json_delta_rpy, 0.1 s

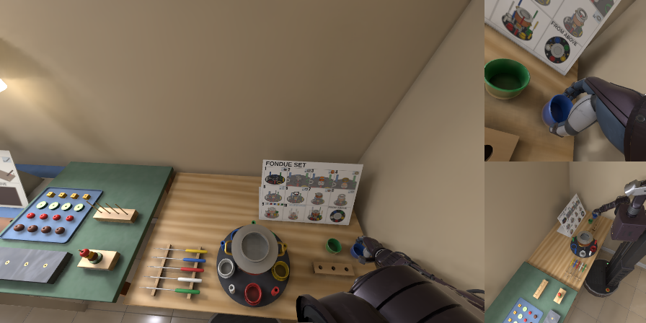R 202 -558 34, 1 0 -100, 82 -57 0, 51, tips 13 8 105, 20 72 106, 6 71 105, -8 34 55, -18 33 49. Base. Head -17 47. Camera 125 -28 822, 65 -20 -73, -29 -96 0

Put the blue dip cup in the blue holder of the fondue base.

{"arm": {"position": {"x": 1.3, "y": 0.6, "z": 8.0}, "rotation": {"roll": -0.4, "pitch": 0.2, "yaw": 1.5}, "grip": 0.43, "middle": {"middle_x": 0.0, "middle_y": -1.2, "middle_z": 0.0}}}
